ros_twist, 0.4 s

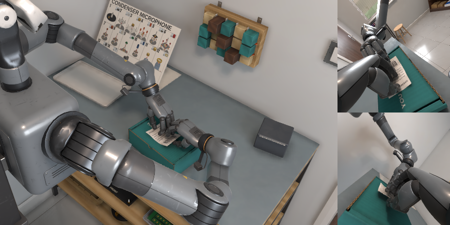R 490 -134 106, 3 64 -77, 2 77 64, 19, tips 17 26 123, 25 63 124, 6 60 121, -14 63 121. L 495 -57 92, 0 -2 -100, 2 100 -2, 17, tips 18 -31 123, 25 -67 125, 6 -62 124, -14 -67 121. Camera -246 -700 1059, 58 47 -67, 67 -74 7

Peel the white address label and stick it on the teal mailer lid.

right_twist: {linear: {x: -0.002, y: -0.046, z: 0.007}, angular: {x: -0.13, y: 0.01, z: 0.00}}
right_gripper: {position: 0.028}
right_thumb: {thumb_x: -0.003, thumb_y: 0.012, thumb_z: 0.000}
right_index: {index_x: 0.000, index_y: 0.000, index_z: 0.000}
right_middle: {middle_x: 0.000, middle_y: 0.007, middle_z: 0.004}
right_ring: {ring_x: 0.000, ring_y: 0.000, ring_z: 0.000}
left_twist: {linear: {x: 0.002, y: 0.000, z: -0.001}, angular: {x: 0.00, y: 0.00, z: 0.00}}
left_gripper: {position: 0.032}
left_thumb: {thumb_x: -0.003, thumb_y: 0.009, thumb_z: 0.001}
left_index: {index_x: 0.000, index_y: 0.000, index_z: 0.000}
left_middle: {middle_x: 0.000, middle_y: -0.007, middle_z: 0.001}
left_ring: {ring_x: 0.000, ring_y: 0.000, ring_z: 0.000}
